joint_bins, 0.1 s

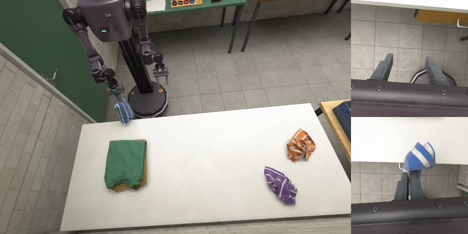R joints 26 -8 -21 86 -59 -94 75, 555 8 1035, 37 5 -93, 12 -99 -1, 3. L joints -8 -7 8 122 81 -89 -91, 399 314 985, 40 0 -92, -1 -100 0, 58. Torso joints 881. Base. Camera 1225 456 2014, -45 -5 -89, 6 99 -9

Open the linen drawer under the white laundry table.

129 128 127 127 128 128 128 2 129 128 129 127 128 128 127 135 128 126 121 128
